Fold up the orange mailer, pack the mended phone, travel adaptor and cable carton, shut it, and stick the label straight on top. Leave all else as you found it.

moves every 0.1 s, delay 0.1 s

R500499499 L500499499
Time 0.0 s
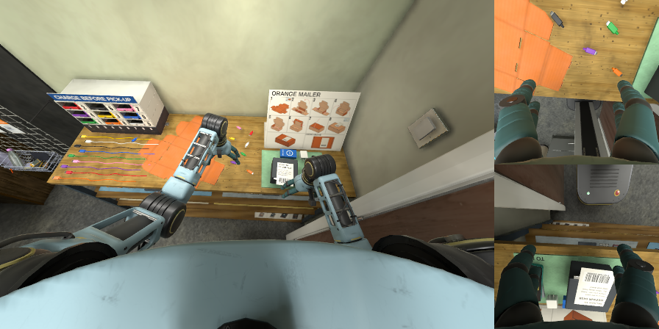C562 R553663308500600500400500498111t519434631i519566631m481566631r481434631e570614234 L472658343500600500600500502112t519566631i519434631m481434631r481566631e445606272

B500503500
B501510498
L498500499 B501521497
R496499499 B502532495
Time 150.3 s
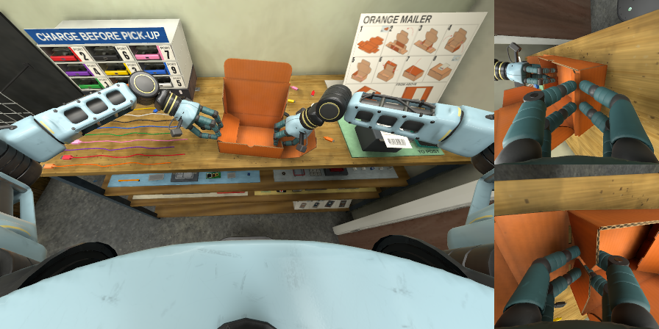C561 R528618341459589519410457503000t518499629i519511632m481512632r481500626e610552285 L475604340577564492437577507003t519511630i519492629m481493629r481512630e390560281

hold
hold
L507503499500501501500
hold
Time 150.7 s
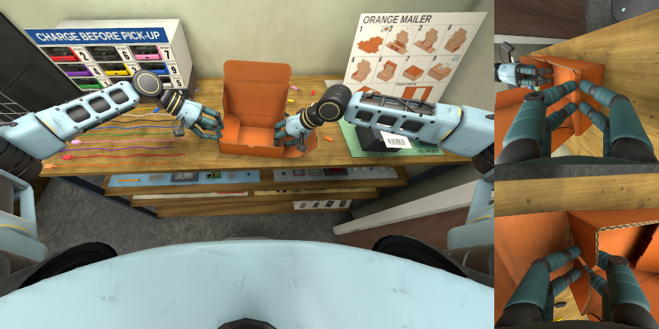C561 R528618341459589519409458504000t517499629i519511632m481512632r481499627e610552285 L476605340573568493433573507003t519511630i519493628m481493628r481512630e390559283

hold
L504506499501500504500
L501508499501500508500
L501509500501500508500
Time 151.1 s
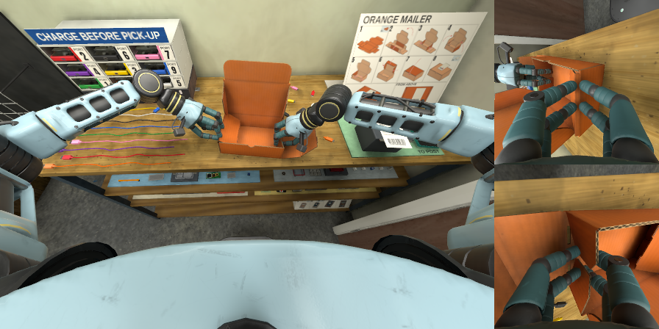C561 R528618341459589519409458504000t517499629i519511632m481512632r481499627e610552285 L476605340572569493431572508002t519511630i519493628m481493628r481512630e391559283

Li500503499m500503499r500496499
Li500505499m500505499
Lm500505498
Rt502515492 Li500504499m500504499r500497499
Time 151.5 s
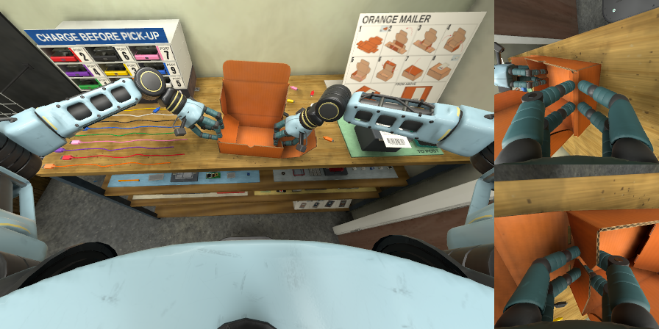C561 R528618341459589519410458504000t517499629i519511632m481512632r481499627e609553285 L475606340567574493427568508003t519509629i519490629m481491629r481509629e391558284

hold
L502508499500500504500
L503509499501500510500
L503510499501500512500
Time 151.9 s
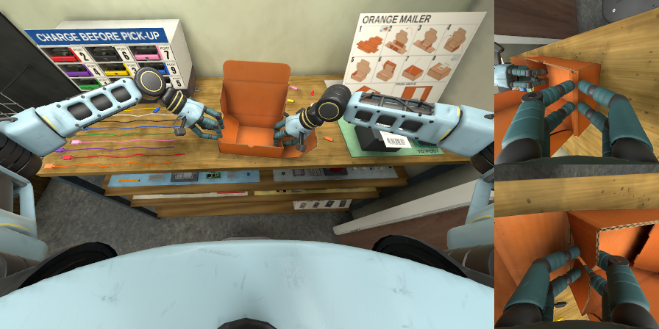C561 R528618341459589519410458504000t517499629i519511632m481512632r481499627e609553285 L475606340567574493426567508003t519509629i519490629m481490629r481509629e391558284

hold
hold
Rm500463475
hold
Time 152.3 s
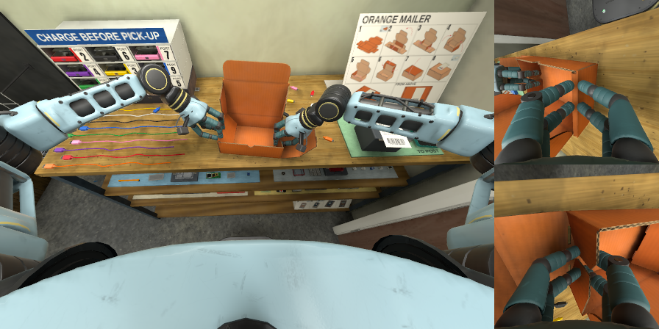C561 R528618342459589519410458504000t517499629i519511632m481512632r481499627e609553285 L475606340560580495420560509004t519509629i519489629m481489629r481508629e392556286

hold
hold
hold
L503511499500500506500
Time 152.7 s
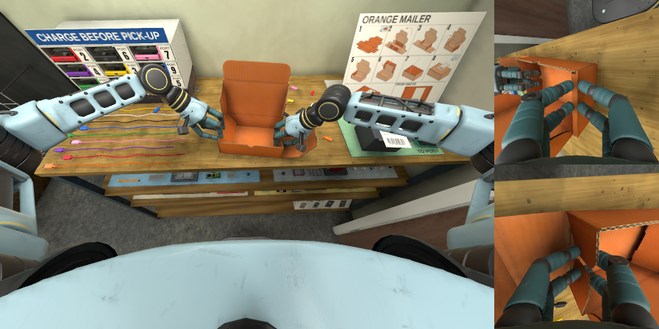C561 R528618341459589519410458504000t517499629i519511632m481512632r481499627e609553285 L475606340560580495420560509004t519509629i519489629m481489629r481508629e392556286

L503512499500500510500
L503512499500500510500
hold
hold
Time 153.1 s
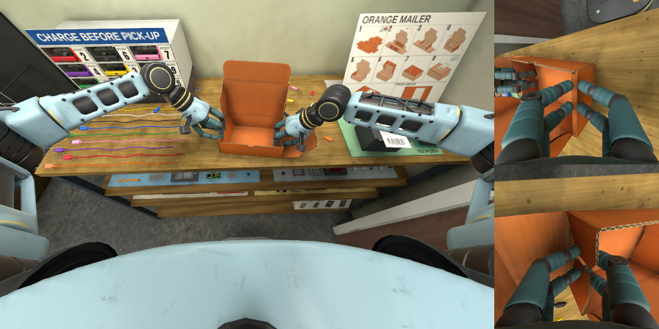C561 R528618342459589519409458504000t517499629i519511632m481512632r481499627e609553286 L475607340554584495416554509005t519509629i519488630m481488630r481508628e393554288

Li500508498m500508498r500498500
Lt500499500i500509497m500510497r500497500
Lt500498499i500511496m500511496r500496499
R499503499t501508497i500481491m500479490r500512494 Lt500497499i500512496m500513495r500495499
R501502499t500499500i500499500m500499500r500499500 Li500513495m500514494r500494498
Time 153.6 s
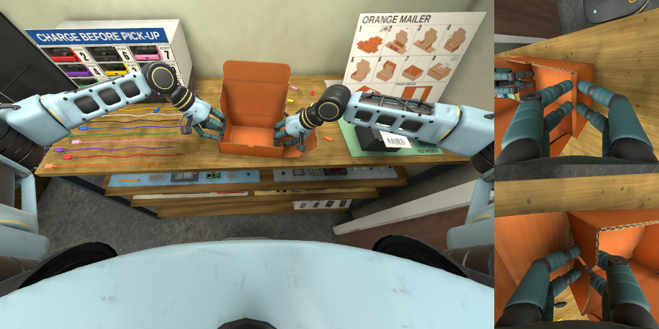C561 R528618342459589519409458504000t517499629i519511632m481512632r481499627e609553286 L475607340552585496415552509005t519509629i519487630m481487630r481507627e394554288

R503501499t500498500i500502500m500502500r500498500 Lt500496498i500515494m500515494r500493497
R504499500t500496500i500504500m500504500r500496501 Lt500495498i500516494m500516493r500491497
R505490499501500501500t501486501i500509499m500509499r500487503 Li500517493m500517493r500490497
R505476497503500500500t501478501i500515498m500515498r500476504 Lt500494497i500518492m500518492r500489496
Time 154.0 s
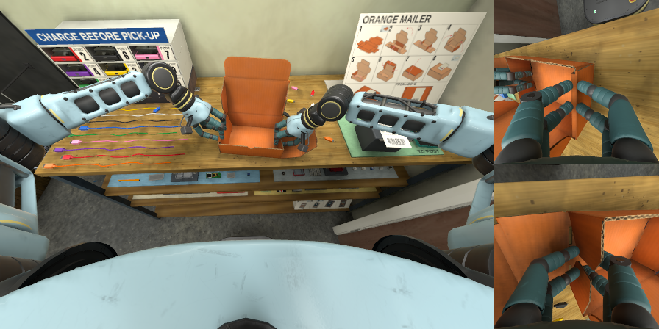C561 R529618341458589518410457503004t517495629i519515632m481516633r481496627e610553285 L475607340552585496415552509005t519508628i519487630m481488630r481506627e394554288

R503463492505502501500t501500502i500493499m500492499r500491504 Lt500493497i500519491m500520491r500488495
R500457488506505502500t501502501i500493499m500493499r500495502 Li500520490m500521490r500487494
R489463485505509504500t500504500i500494499m500493499r500498500e508487490 Lt500492497i500521490m500522490r500486494
R471477485501511506500t500506499i500494499m500493499r500498500 Lt500491496i500522489m500523489r500485493
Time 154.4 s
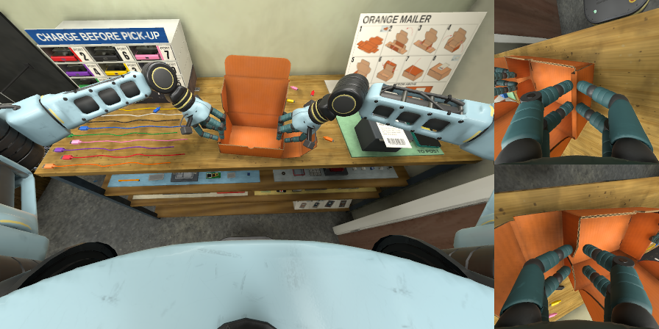C561 R530606338458587525411455504012t519487631i519515631m481515632r481483631e614550281 L475607340552585496415552509004t519508628i519488630m481488630r481506627e394554288

R456490488498513506500t500505500i500495500r500498500 Li500523489m500524488r500484492
R446499493496513506500t501500500m500495500 Lt500490495i500525488m500525487r500483491
R444504499495512506500t500497500i500496500m500495500 Lt500489494i500526486m500526486r500482490
R444509506494508507500i500495500m500496500 Li500527486m500527485r500481490
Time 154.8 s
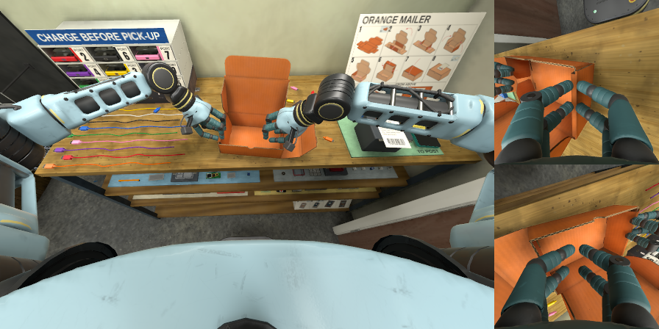C561 R515602335457585530415450518005t519489631i519511631m481510631r481481631e610548285 L475607340552585496415552509004t519507628i519488630m481488630r481506627e394554288

R448518512494505510500i500495500m500495500e464513530 Lt500488494i500528485m500528484r500480489
R453527517495502513500t500499500i500495500e470519522 Li500529484m500529483r500479488
R460534518497501517500t500505498i500494497m500494497r500507498 Lt500487493i500530483m500530482r500478487
R467537516498499519500t500514494i500483490m500483490r500520492
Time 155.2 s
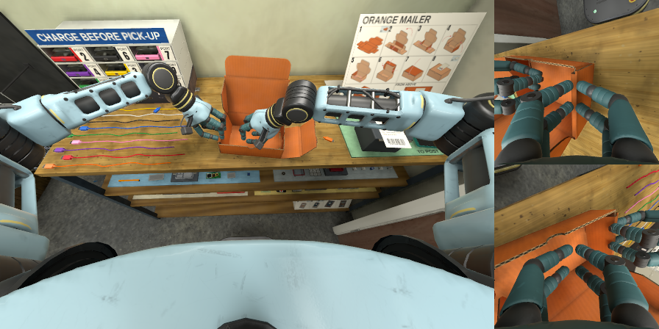C561 R498608339449582527422443526002t518487631i519505631m481505631r481481631e598552296 L476607340552585496415552509003t519507628i519488630m481488630r481506627e394554288

R475532512498498519500t500504501i500500501m500500501r500504501
R482522508498497518500i500501502m500504503r500500502
R489512505498498514500t500503501r500501502
Rt500505500r500504501
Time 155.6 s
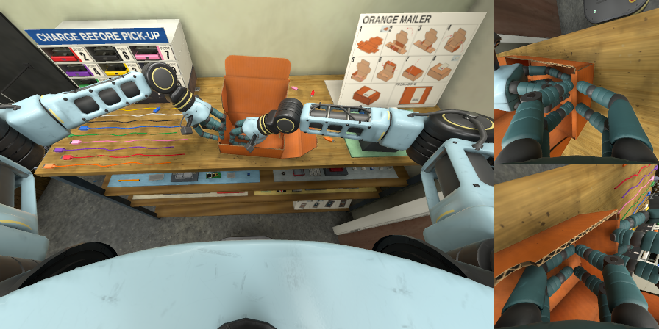C561 R488617342432570523435429527000t518491632i519505631m481503630r481487631e593561298 L476607340552585496415552509003t519507628i519488630m481488630r481506627e394554288

R498502502r500504500
Rr500505500
Rr500506500
hold
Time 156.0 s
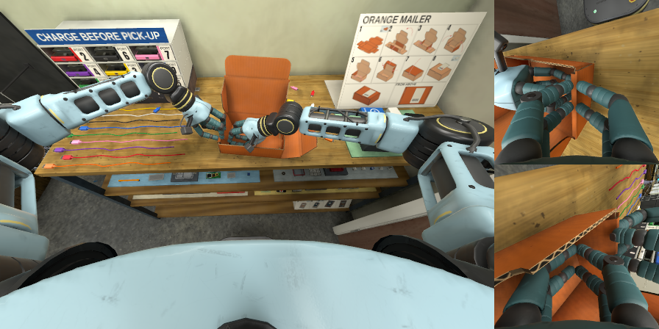C561 R487618343429567522439426527000t518493632i519507632m481505631r481490631e593564297 L475607340552585496415552509003t519507628i519488630m481488630r481506627e394554288

Rt500505498i500494497m500495498r500504498
Rt500504498i500495498m500496498
Rr500502498
Rt500504498i500494497m500495498r500503498
Rt500505498i500493497m500495498r500505498
Rm500494498
Rt500504498
Ri500494497m500495498
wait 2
R495500501
R490501501t500503498
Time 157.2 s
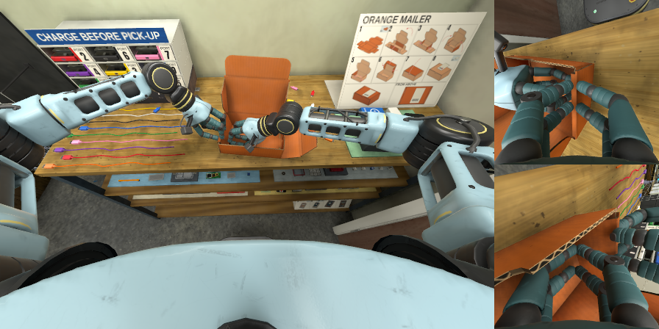C561 R487618343429567523439426527000t518494632i519506632m481504631r481491631e593564297 L476607340552585496415552509003t519507628i519488630m481488630r481506627e394554288

R487501501
R486503501i500497499
Rt500505498r500505498
R490504500t500505498m500496498
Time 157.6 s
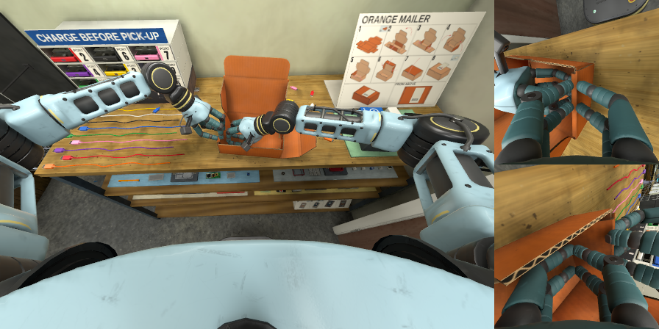C561 R484617344429567522439426527000t518490632i519501628m481504631r481491631e590564298 L475607340552585496415552509003t519507628i519488630m481489630r481506627e393554288

Ri500502501
hold
Rt500510496i500498500m500491495r500510496
Rt500518491i500486493m500479487r500522488
Rt500526485i500476484m500470478r500531479 L502509499
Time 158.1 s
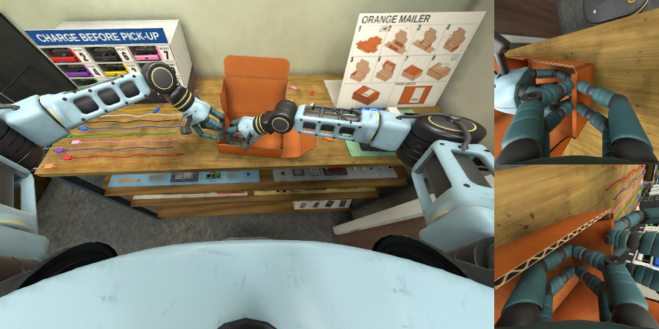C561 R484617344429567522439426527000t518490632i519500627m481504631r481491631e589564299 L475607340552586496415552509003t519507628i519488630m481489630r481507627e393554288

L502506499
Ri500476484 L502505499
Rt501525486
hold
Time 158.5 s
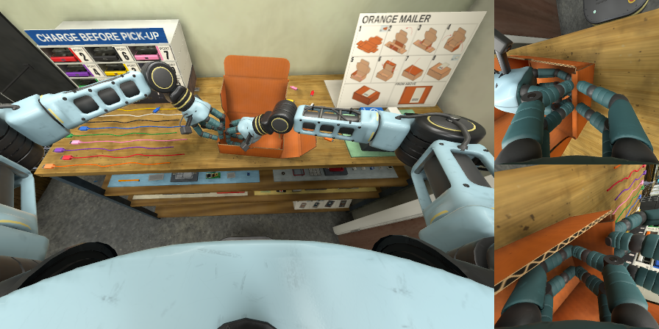C561 R484618343429567522438426526000t518491631i519499626m481503630r481493630e589564299 L475607340552586496415552509003t519508628i519489629m481489629r481507627e393554288

Rt501526486
hold
Ri500475484r500530480
hold
